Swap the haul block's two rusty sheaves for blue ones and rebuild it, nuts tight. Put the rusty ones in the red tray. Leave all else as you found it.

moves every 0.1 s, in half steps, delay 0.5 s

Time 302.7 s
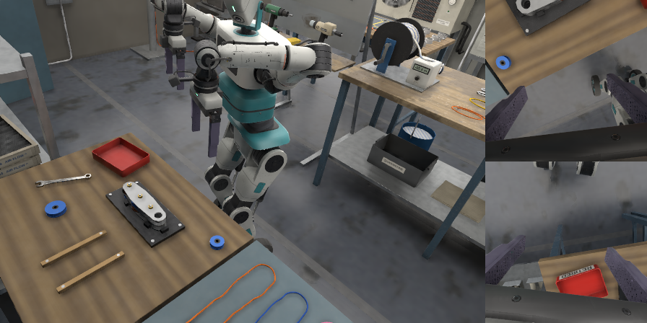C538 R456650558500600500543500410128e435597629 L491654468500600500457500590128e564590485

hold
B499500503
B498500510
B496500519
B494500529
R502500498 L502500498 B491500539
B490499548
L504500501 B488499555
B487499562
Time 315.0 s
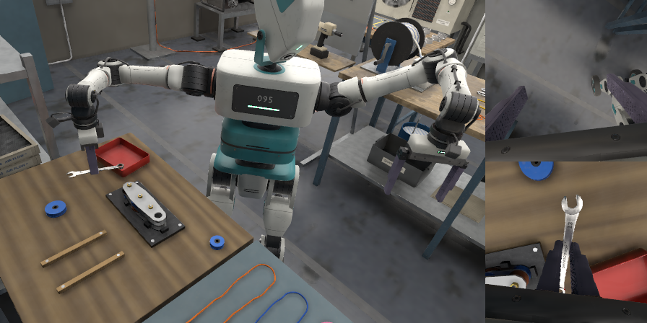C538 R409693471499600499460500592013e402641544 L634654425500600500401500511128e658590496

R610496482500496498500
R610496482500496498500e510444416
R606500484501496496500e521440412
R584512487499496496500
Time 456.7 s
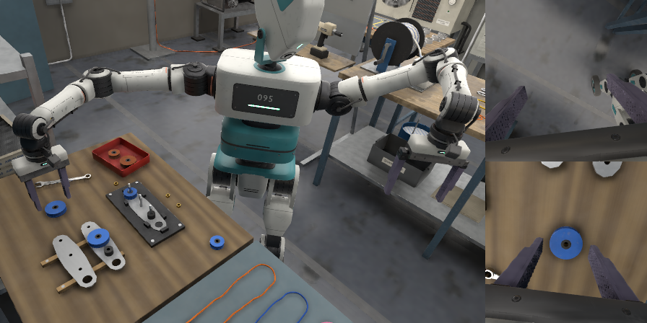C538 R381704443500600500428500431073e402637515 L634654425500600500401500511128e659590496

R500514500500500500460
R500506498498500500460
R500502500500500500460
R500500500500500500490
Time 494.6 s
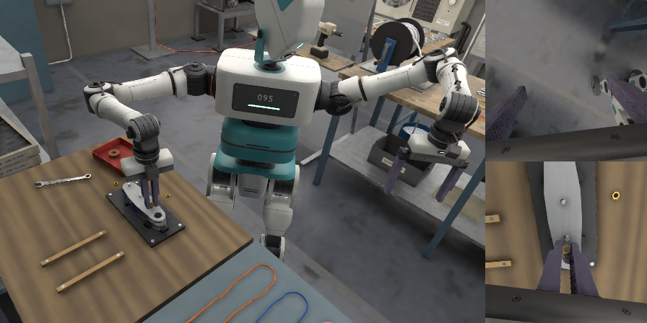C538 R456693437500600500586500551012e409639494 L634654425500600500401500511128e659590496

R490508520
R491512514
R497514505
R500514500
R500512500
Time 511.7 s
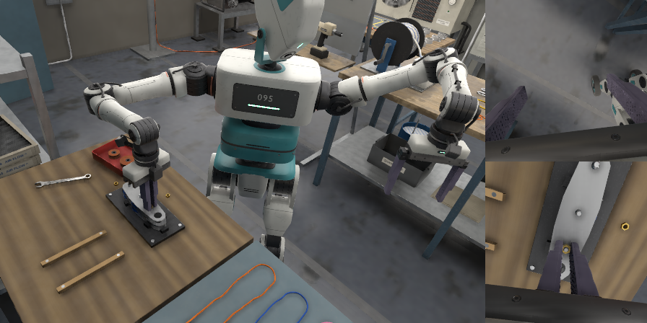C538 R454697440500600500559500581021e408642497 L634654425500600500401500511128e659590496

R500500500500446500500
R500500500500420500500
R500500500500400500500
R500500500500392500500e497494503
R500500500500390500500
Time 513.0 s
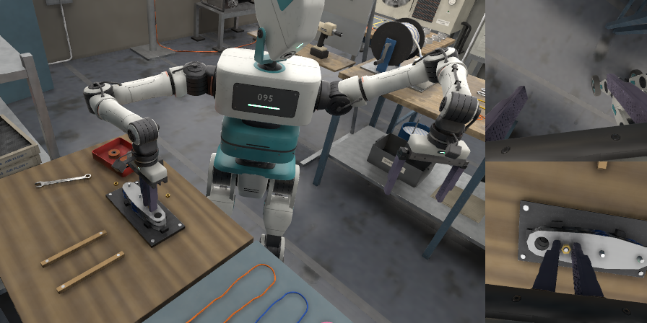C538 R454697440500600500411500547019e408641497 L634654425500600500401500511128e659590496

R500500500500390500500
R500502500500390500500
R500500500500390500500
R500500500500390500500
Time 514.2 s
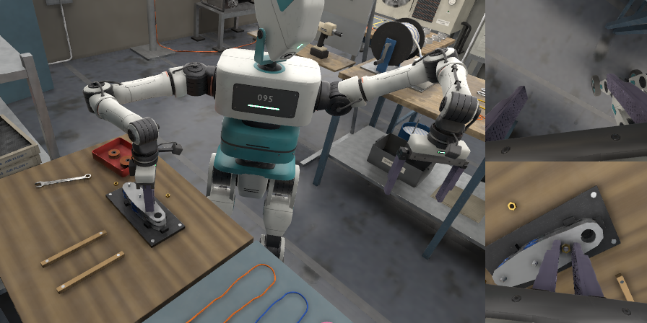C538 R454697440500600500543500410019e407641498 L634654425500600500401500511128e658590496

R500500500500440500500
R500500500500486500500
R500500500500524500500
R500500500500548500500
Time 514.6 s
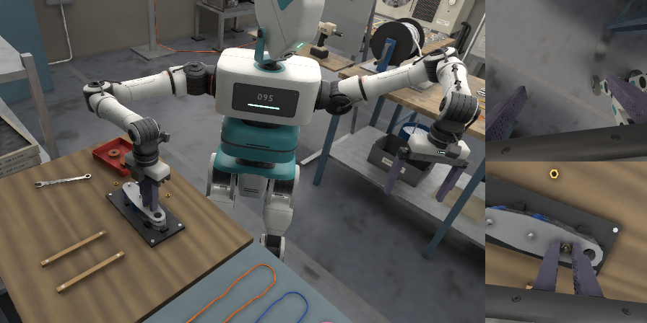C538 R454697440500600500592500462019e407640498 L634654425500600500401500511128e659590496

R500500500500576500500
R500500500500598500500e500494498
R500500500500608500500
R500500500500610498500
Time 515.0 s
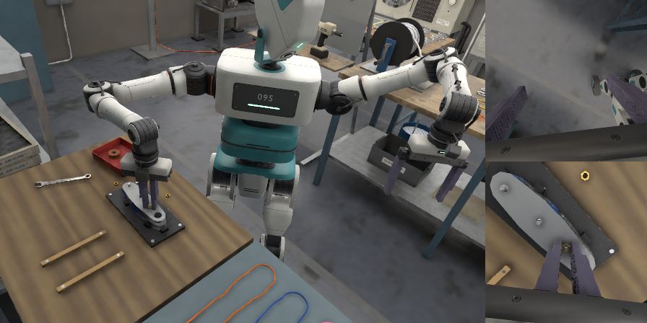C538 R454697440500600500598500479012e407640498 L634654425500600500401500511128e659590496

R500500500500610498500
R500500500500610500500
R500500500500610500500
R500500500500610500500
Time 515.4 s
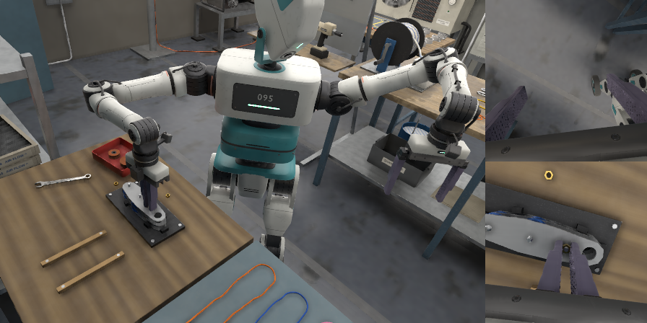C538 R454697440500600500555500416012e407640498 L634654425500600500401500511128e659590496

R500500500500610500500
R500500500500610498500e500496500
R500500500500610498500
R500500500500610500500
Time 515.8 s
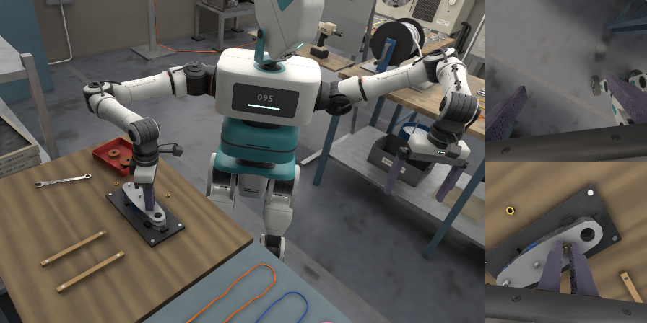C538 R454697440500600500485500401012e408641497 L634654425500600500401500511128e659590496

R500500500500610500500
R500500500500610500500
R500500500500610500500
R500500500500610500500
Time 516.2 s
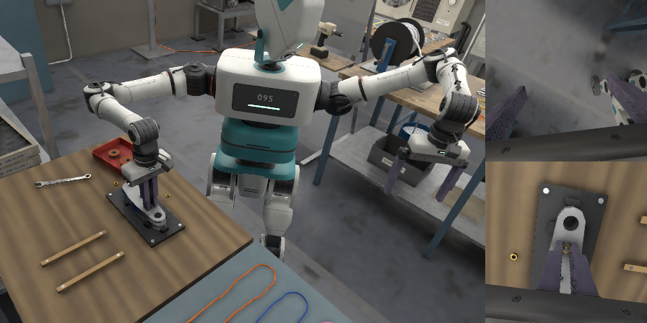C538 R454697440500600500411500454012e407641497 L634654425500600500401500511128e659590496

R500500500500610500500e497496503
R500500500500610500500
R500500500500610500500
R500500500500610500500
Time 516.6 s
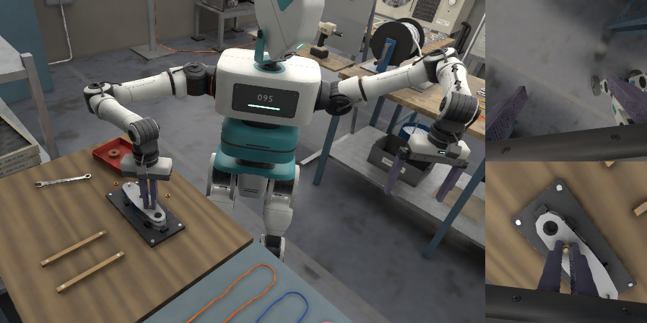C538 R454697440500600500406500535012e408642497 L634654425500600500401500511128e658590496

R500500500500610500500
R500500500500610500500
R500500500500610500500
R500500500500602500510e497498503
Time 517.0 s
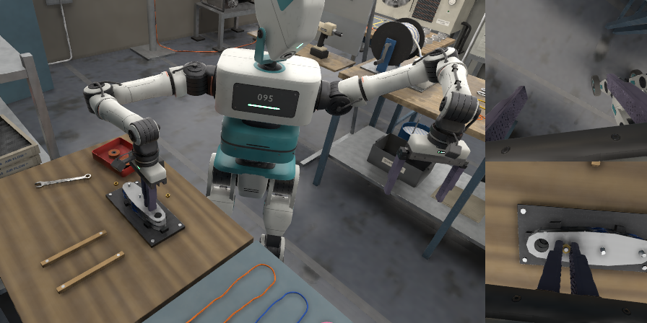C538 R454697440500600500453500589012e408641497 L634654425500600500401500511128e659590496

R500500500498562500507
R500500500500522500500
hold
hold
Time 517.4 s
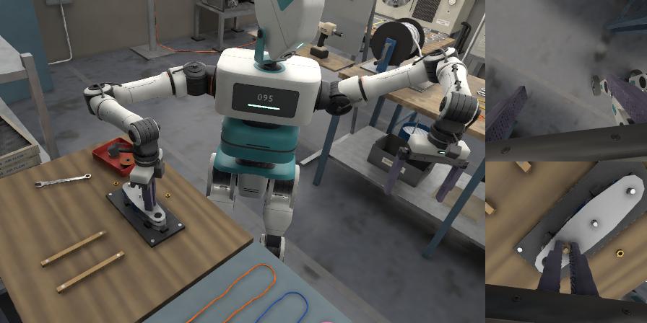C538 R454697440500600500543500590012e408642497 L634654425500600500401500511128e659590496

hold
hold
hold
R500500500498498500500
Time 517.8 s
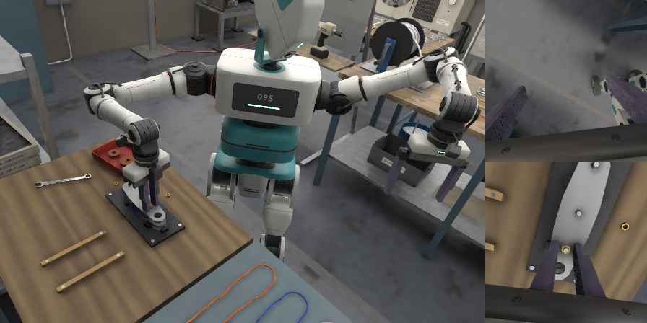C538 R454697440500600500559500580019e408642497 L634654425500600500401500511128e659590496

R500500500498488500500
R498500500500450500500
R498500500502412500500
R500500500500394500500
R502500500500390500500
R500500500500390500500
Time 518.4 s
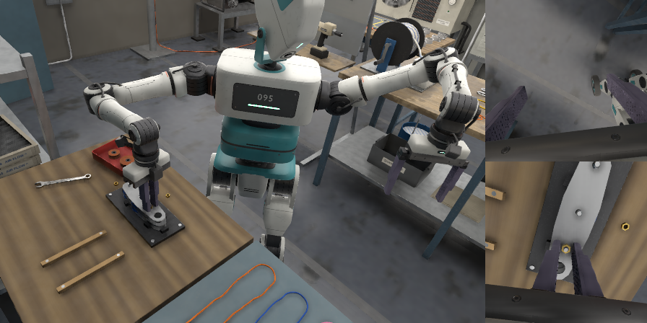C538 R454697440500600499552501586019e408642498 L634654425500600500401500511128e659590496

R500500500500390500500e498492502
R500500500500390500500
R500500500498390502500
R500500500498390500500
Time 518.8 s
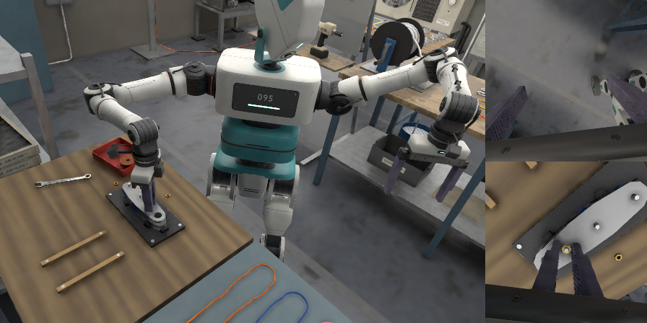C538 R454697440500600500485500599019e408642497 L634654425500600500401500511128e659590496

R500500500500390500500
R500500500500390500500
R500500500500390502500
R500500502500392502500
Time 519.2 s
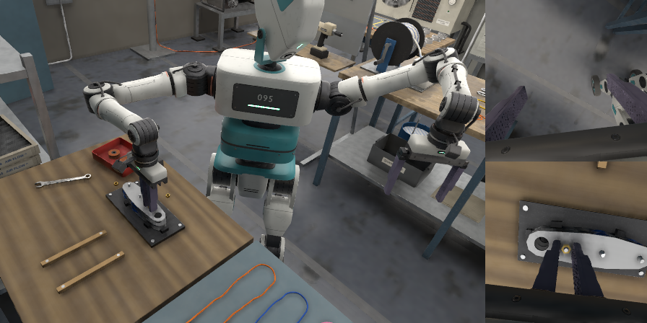C538 R454697440500600500412500547019e408641497 L634654425500600500401500511128e658590496

R500500500500390500500e497494503
R500500500500390500500
R500500500500390500500
R500500500500390500500
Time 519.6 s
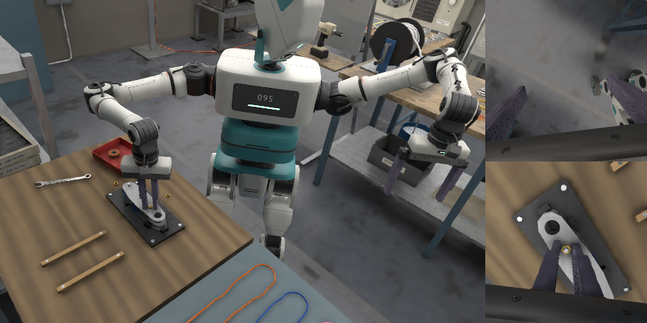C538 R454697440500600500403500476019e408641497 L634654425500600500401500511128e658590496

R498500500500390500500
R498500500500390500500
R500500500500398502500
R502500500500436502500
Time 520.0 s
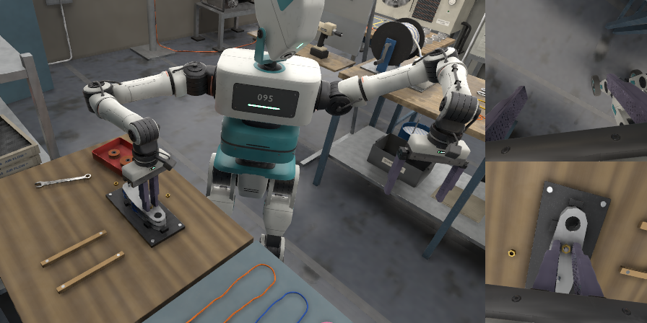C538 R454697440500600500462500407019e407641498 L634654425500600500401500511128e659590496

hold
R500500500
R498500500500500500481
hold
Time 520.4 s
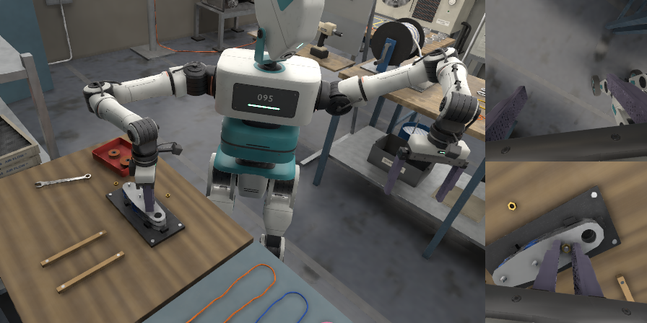C538 R454697440500600500537500407019e407641498 L634654425500600500401500511128e659590496

R500500500
hold
hold
hold
hold
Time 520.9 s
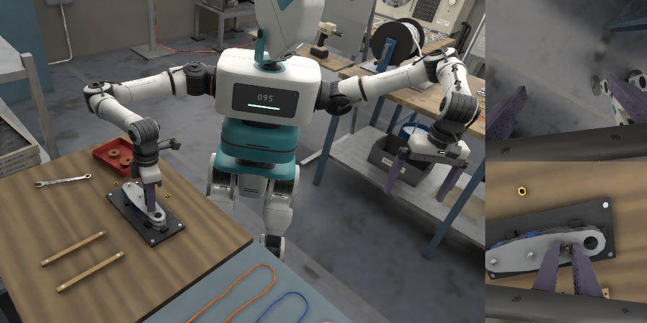C538 R454697440500600500541500409019e407641498 L634654425500600500401500511128e659590496

R500500500500502500500
R500500500500512500500
R500500500500550498500e500494500
R500500500500590498500
R500500500500606500500
R500500500500608500500
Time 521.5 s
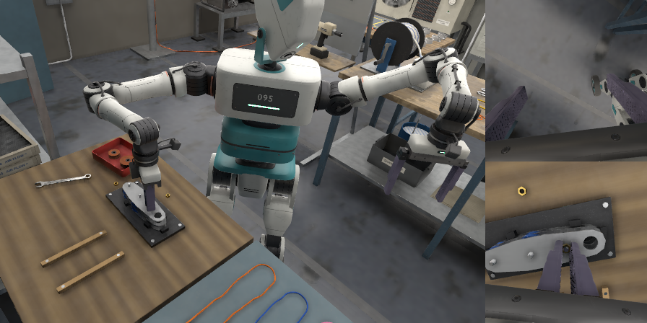C538 R454697440500600499539500408012e407641498 L634654425500600500401500511128e659590496

R500500500500610498500
R500500500500610498500
R500500500500610500500
R500500500500610500500e500494498
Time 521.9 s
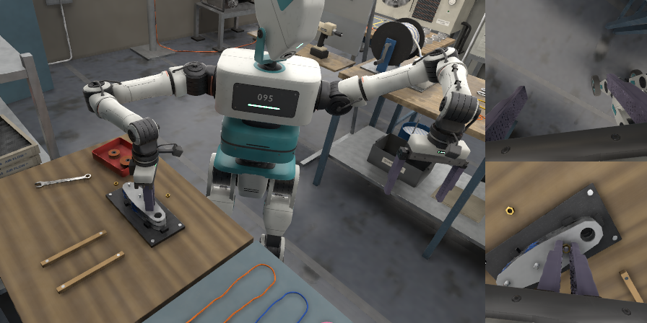C538 R454697440500600500475500403012e407641498 L634654425500600500401500511128e659590496

R500500500500610500500
R500500500500610500500
R500500498500610500500
R500500498500610498500
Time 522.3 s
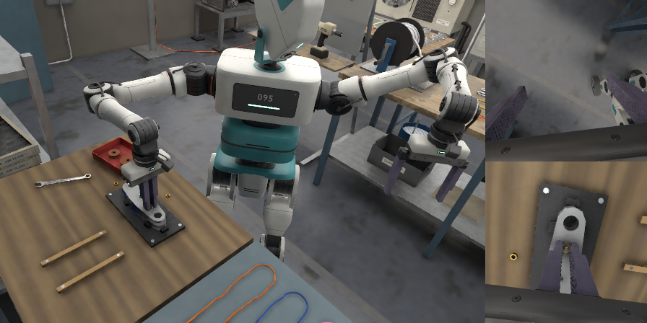C538 R454698440500600500411500454012e408641498 L634654425500600500401500511128e659590496

R500500500500610498500
R500500500500610500500
R500500500500610500500
R498500500500610500500e500496500
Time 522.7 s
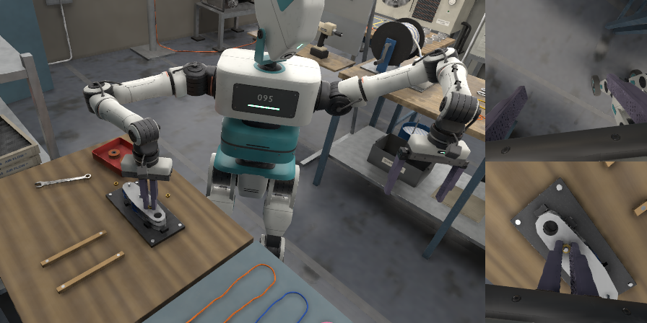C538 R454698440500600500406500535012e408641497 L634654425500600500401500511128e658590496

R498500500500610500500
R498500500500610500500
R498500500500610500500
R498500500500604500511
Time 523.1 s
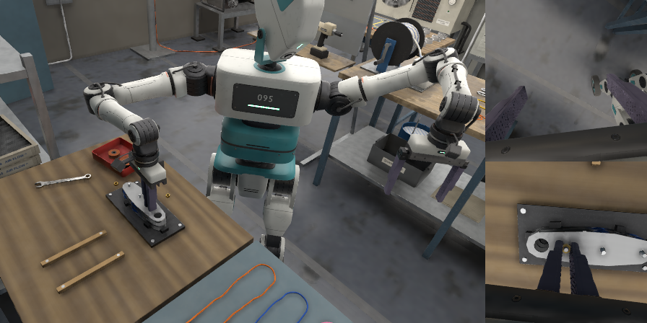C538 R454698440500600500453500588012e408642497 L634654425500600500401500511128e658590496

R500500500500566500500
hold
R500500500500506500500
hold
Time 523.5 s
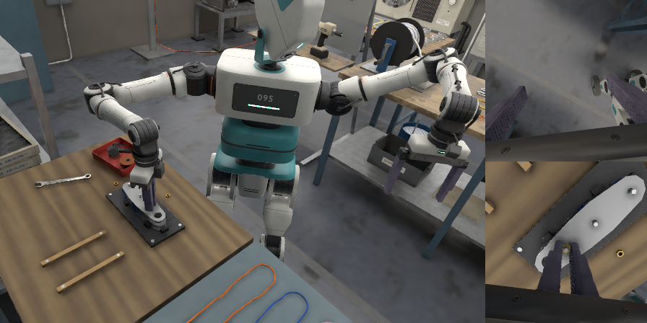C538 R454698440500600500533500594012e408642497 L634654425500600500401500511128e659590496

hold
hold
hold
R500482500
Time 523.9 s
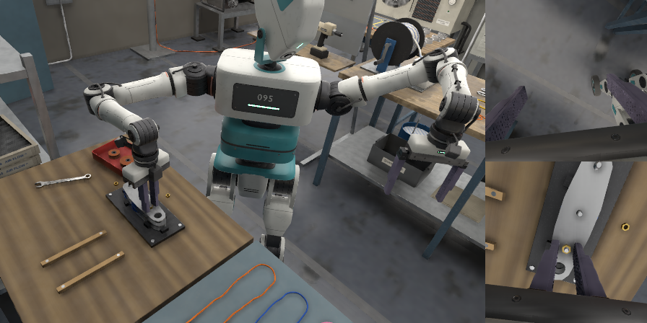C538 R454698440500600500559500580023e408642497 L634654425500600500401500511128e659590496

R500464500500492500500
R500472500500452500500
R500492500500412500500
R500500500500394500500e500490498
R500500500500390502500
R500500500498390502500
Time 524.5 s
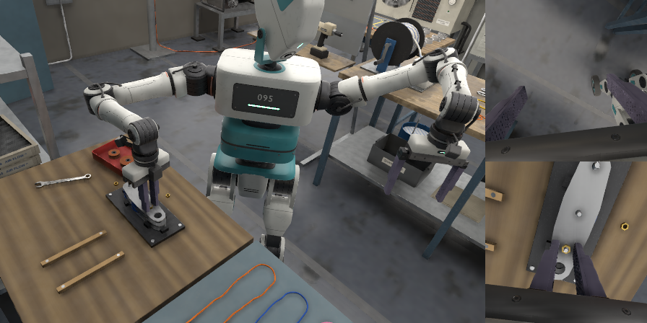C538 R454694440500600500558500582023e408641497 L634654425500600500401500511128e659590496

R500500500500390500500
R500500500500390500500
R500500498500390500500
R500500500500390500500
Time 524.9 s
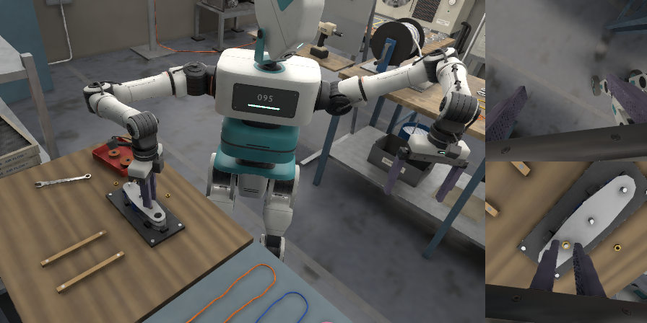C538 R454693440500600500487500599023e408640497 L634654425500600500401500511128e658590496

R500500500500390500500
R500500500500390500500
R500500500500390500500
R500502500500390500500e500496500
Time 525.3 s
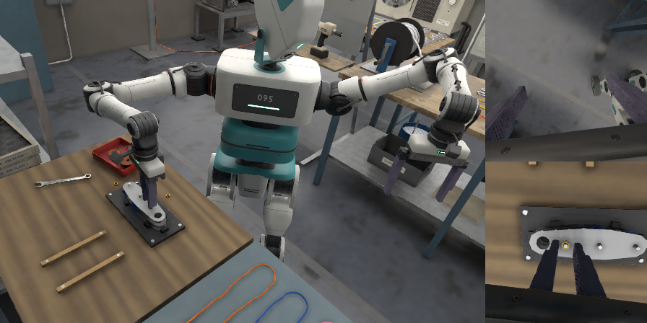C538 R454693440500600500424500565023e408640497 L634654425500600500401500511128e658590496

R500502500500390500500
R500500500500392500500
R500498500500392500500
R500500500500390500500
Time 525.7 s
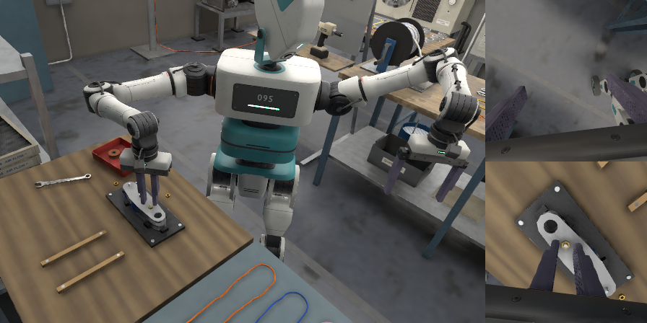C538 R454693440500600500401500488023e408640497 L634654425500600500401500511128e658590496

R500500500500390500500
R500500500500390500500e497496503
R502500500500390500500
R500500500500390500500
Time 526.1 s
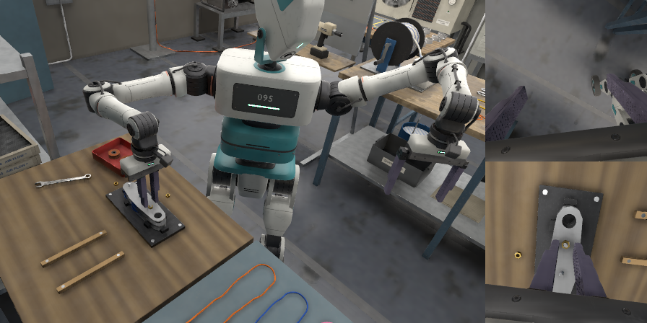C538 R454693440500600500442500419023e408640497 L634654425500600500401500511128e659590496

R500500500500390500500
R500500500500390500500
R501500504500396500500
R507494526500426500500
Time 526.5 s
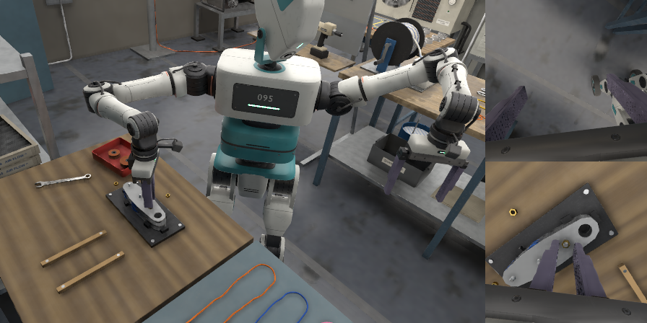C538 R454693440500600500531500405023e408640497 L634654425500600500401500511128e659590496

R514492550500460500500
R519498574500476502500
R523512587500478500500
R521538582500478500500e481496551
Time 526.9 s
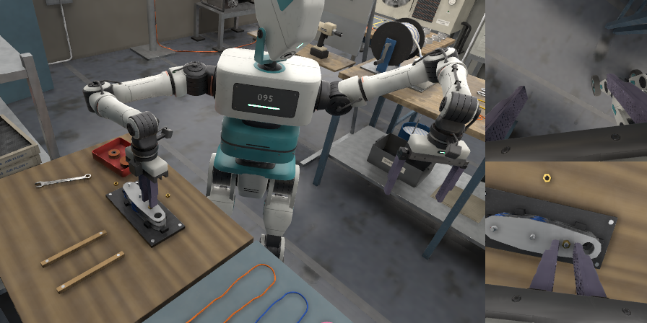C538 R454693440500600500586500450023e408640497 L634654425500600500401500511128e659590496

R520558572500480500500
R515556552502480498500
R511544535502480498500
R504524519
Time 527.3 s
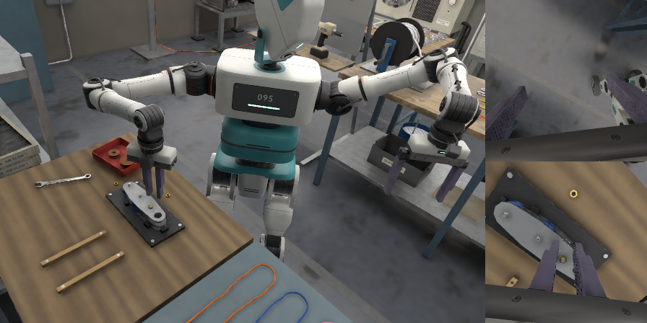C538 R458693455500600499598500482023e404639505 L634654425500600500401500511128e659590496

R501506506500496500500
hold
hold
R500516498
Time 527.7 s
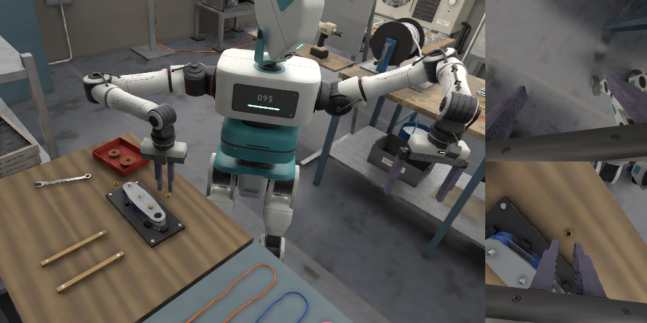C538 R462704467500600500600500498023e402640512 L634654425500600500401500511128e658590496

R500532500
R500532500
R500522500500500500477
R500512500
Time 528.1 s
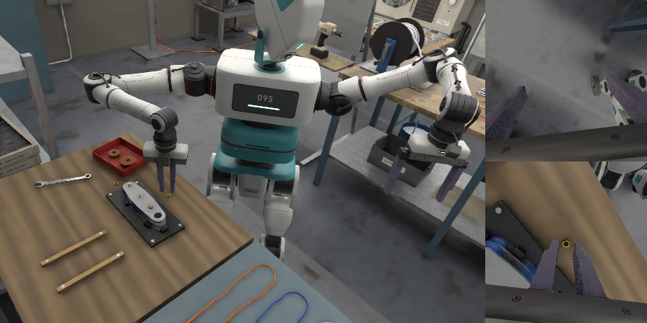C538 R462705468500600500600500500023e402640513 L634654425500600500401500511128e658590496

hold
R500502500
hold
hold
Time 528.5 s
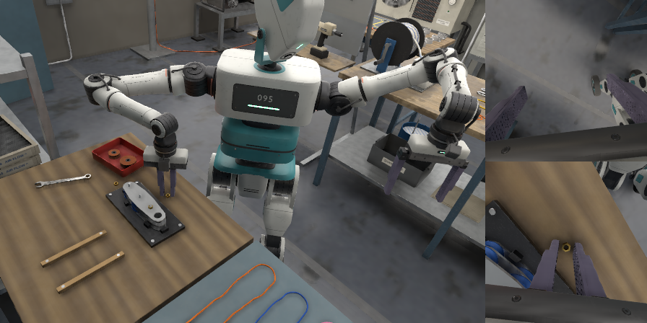C538 R462711467500600500600500499023e402642513 L634654425500600500401500511128e658590496

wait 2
R500494500
R500482498500498500500
R494460491500486500500
R484440480500476500500
R471426465500472500500
R461424453502470500500
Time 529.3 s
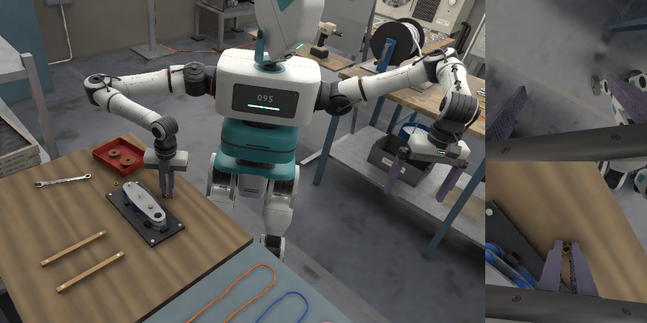C538 R462711468500600500600500499012e402642513 L634654425500600500401500511128e658590496

R450444438502470500500
R444472429500472502500
R452498439498472502500
R468512460498472502500
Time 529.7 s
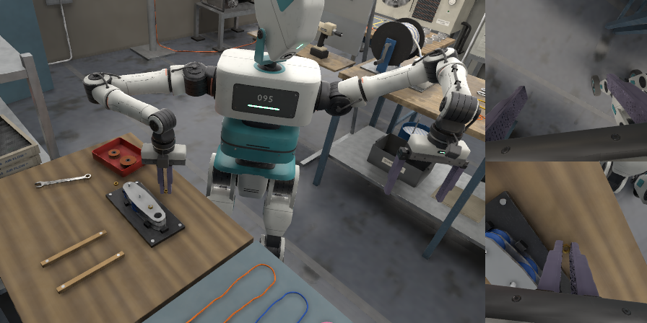C538 R460701464500600499599500512012e402639513 L634654425500600500401500511128e658590496

R483512482498482502500
hold
hold
hold
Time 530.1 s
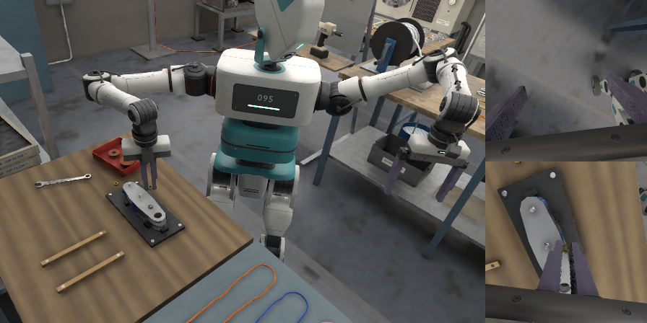C538 R449691451501600501594499534012e403638508 L634654425500600500401500511128e658590496

R496504511
R492508521
R495510515
R499512506
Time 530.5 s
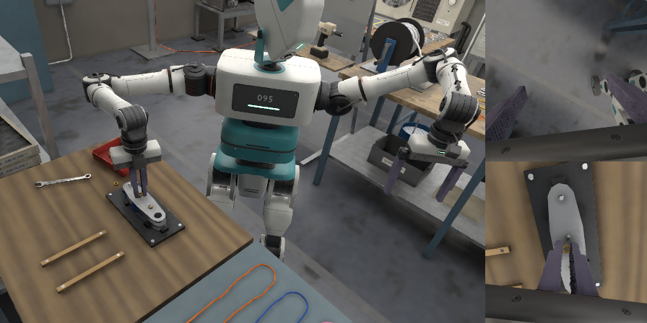C538 R445693447500600500590500544012e403639508 L634654425500600500401500511128e658590496

R500514500502500500500
R500512500
hold
R500504500
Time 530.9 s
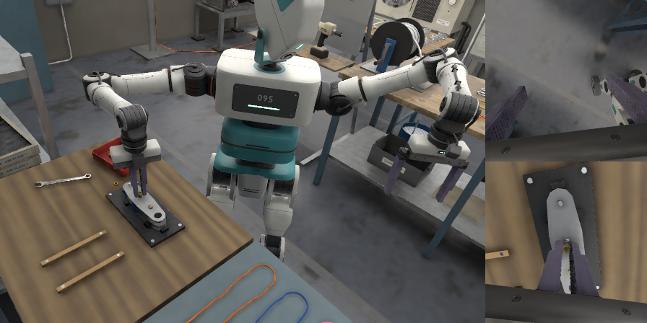C538 R444694450500600499590500543012e402638512 L634654425500600500401500511128e658590496

hold
hold
R500504500500504500500
R500504500500516500500
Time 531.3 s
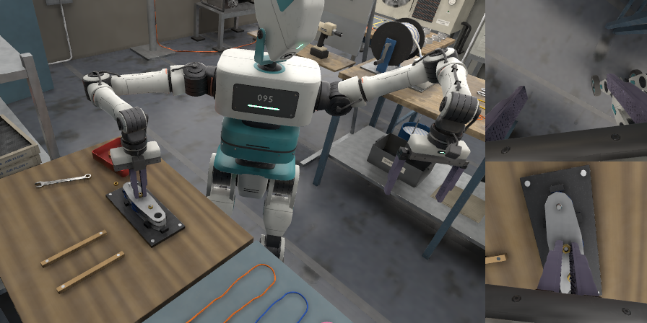C538 R444696450500600500590500543012e402639511 L634654425500600500401500511128e658590496

R500504500500552500500e500494500
R500504500500590500500
R500504500500608500500
R500504500500610500500
R500504500500610500500
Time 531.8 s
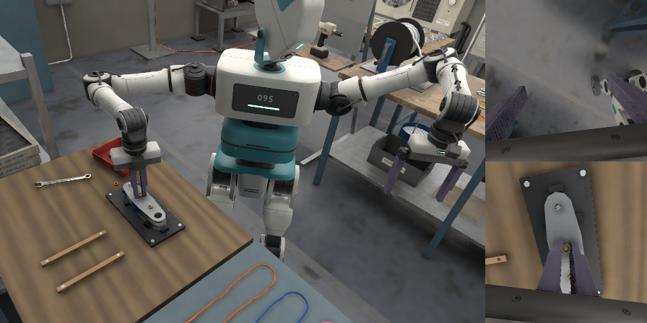C538 R444696450500600500594500534012e402639511 L634654425500600500401500511128e658590496

R500504500500612500500
R500504500500612500500
R500504500500610500500
R500504500500610500500e497492503
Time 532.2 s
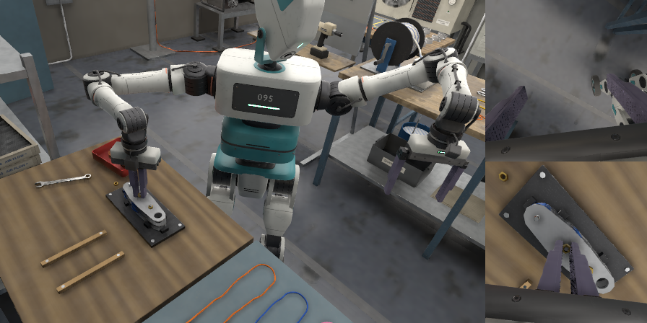C538 R444696450500600500590500457012e402638512 L634654425500600500401500511128e659590496

R500504500500612500500
R500504500500612500500
R500504500500612500500
R500504500500612500500
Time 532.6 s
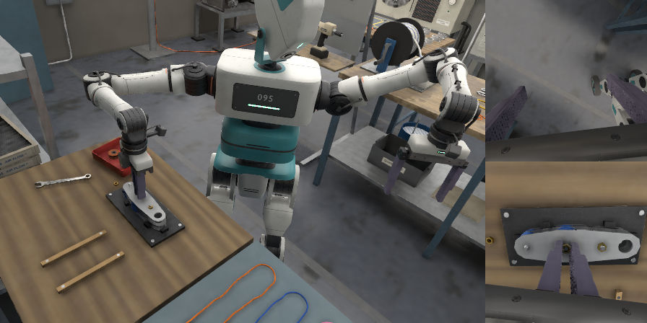C538 R444696450500600500529500404012e402639511 L634654425500600500401500511128e659590496

R500504500500610500500
R500504500500610500500
R500504500500612500500
R500504500500612500500
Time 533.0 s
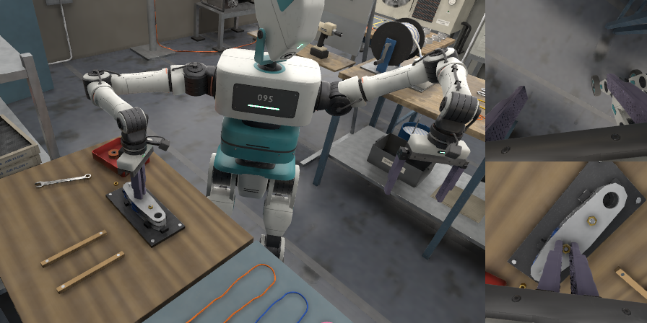C538 R444696450500600500448500415012e402638511 L634654425500600500401500511128e658590496

R500504500500610500500
R500504500500610500500
R500504500500612500500e500494500
R500504500500612500500
